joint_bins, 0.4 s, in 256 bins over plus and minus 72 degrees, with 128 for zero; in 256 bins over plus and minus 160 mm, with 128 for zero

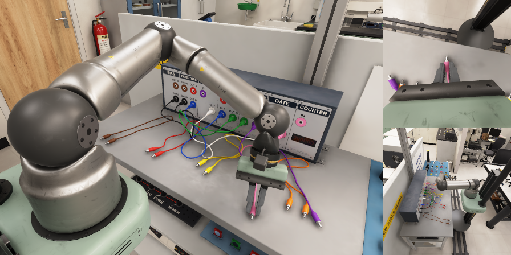R joints -24 80 -71 121 68 62 77, 320 -241 835, -36 -11 -93, -28 96 0, 11. Torso joints 571. Base. Camera -78 -336 1306, 69 50 -53, 59 -81 1

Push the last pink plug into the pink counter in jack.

123 121 122 132 121 125 115 1 128 128 128 128
